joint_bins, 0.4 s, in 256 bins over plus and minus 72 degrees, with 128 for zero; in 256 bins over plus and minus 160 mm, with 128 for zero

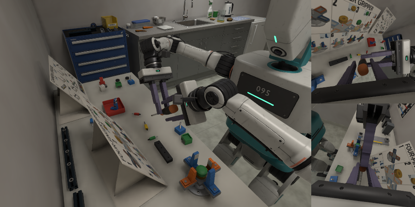R joints 115 68 -96 108 -52 72 -53, 437 -190 228, 12 61 -78, 99 -1 15, 27. L joints 95 17 -76 97 -82 55 -103, 435 -165 242, 9 -75 -66, -12 -66 74, 55. Torso joints 280. Base. Camera 726 263 636, -40 -71 -57, -86 50 -2

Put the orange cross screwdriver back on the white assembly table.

128 128 128 128 128 128 128 0 131 136 134 133 135 134 126 109 128 128 128 128
